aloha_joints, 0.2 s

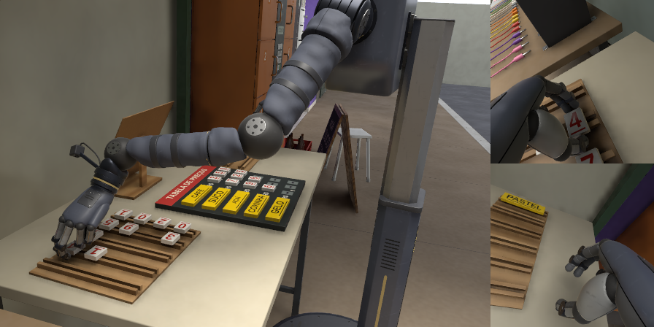R joints 26 74 -63 118 14 -38 84, 459 -298 979, 11 21 -97, 99 -9 10, 43, tips 15 18 125, 24 75 126, 6 76 125, -10 40 66, -22 39 59. L joints 15 39 -5 62 1 -68 99, 486 630 878, 21 3 -98, 13 -99 0, 42, tips 15 -18 124, 24 -76 126, 7 -75 125, -10 -40 66, -21 -39 60. Torso joints 879. Base. Camera -164 1169 1344, 40 -86 -32, -89 -44 6
[0.255, 0.681, -0.079, 1.076, 0.021, -1.185, 1.720, 0.44, 0.015, -0.018, 0.124, 0.024, -0.076, 0.126, 0.007, -0.075, 0.125, -0.010, -0.040, 0.066, -0.021, -0.039, 0.060, 0.455, 1.285, -1.103, 2.055, 0.253, -0.661, 1.463, 0.44, 0.015, 0.018, 0.125, 0.024, 0.075, 0.126, 0.006, 0.076, 0.125, -0.010, 0.040, 0.066, -0.022, 0.039, 0.059, 0.879, 0.000, 0.000, 0.000]

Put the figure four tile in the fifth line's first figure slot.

[0.257, 0.680, -0.080, 1.074, 0.019, -1.184, 1.721, 0.38, 0.015, -0.022, 0.124, 0.024, -0.071, 0.126, 0.007, -0.070, 0.125, -0.010, -0.040, 0.065, -0.021, -0.039, 0.060, 0.455, 1.285, -1.103, 2.055, 0.253, -0.661, 1.463, 0.44, 0.015, 0.018, 0.125, 0.024, 0.075, 0.126, 0.006, 0.076, 0.125, -0.010, 0.040, 0.066, -0.021, 0.039, 0.060, 0.879, 0.000, 0.000, 0.000]
